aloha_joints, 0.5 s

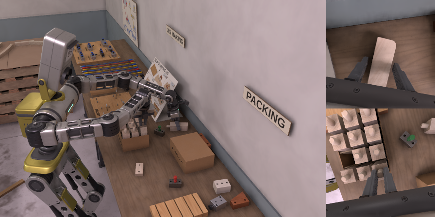R joints 92 -12 -89 59 -80 81 -43, 433 169 155, -9 22 -97, 92 39 0, 15. L joints 82 38 -99 51 -91 61 19, 624 348 31, 26 2 -97, 7 -100 0, 58. Torso joints 407. Base. Camera 670 -1253 1136, -7 85 -53, 100 9 0
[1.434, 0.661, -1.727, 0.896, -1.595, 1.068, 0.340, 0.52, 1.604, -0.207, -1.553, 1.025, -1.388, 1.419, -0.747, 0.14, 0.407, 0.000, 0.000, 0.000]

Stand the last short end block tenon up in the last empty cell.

[1.414, 0.640, -1.724, 0.858, -1.591, 1.052, 0.324, 0.17, 1.556, -0.208, -1.586, 1.023, -1.415, 1.375, -0.755, 0.36, 0.407, 0.000, 0.000, 0.000]
